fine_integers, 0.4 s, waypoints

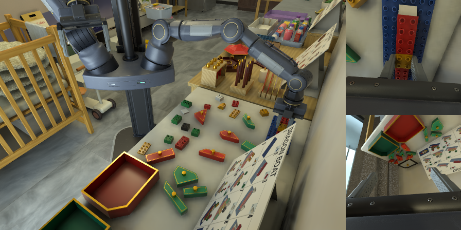R 495 -51 436, 63 12 -77, -19 98 0, 110. L 486 659 45, 0 0 -100, 56 83 0, 30. Base. Camera 1154 158 692, -78 4 -63, 8 100 -3
49465,-5128,43641,-2367,24419,814,11000,48591,65870,4520,9268,30016,25,3039,0,0,0

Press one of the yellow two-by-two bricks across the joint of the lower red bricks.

49384,-5136,43693,-2367,24416,818,11000,48608,65877,4575,9267,30029,19,4515,5,-4,0
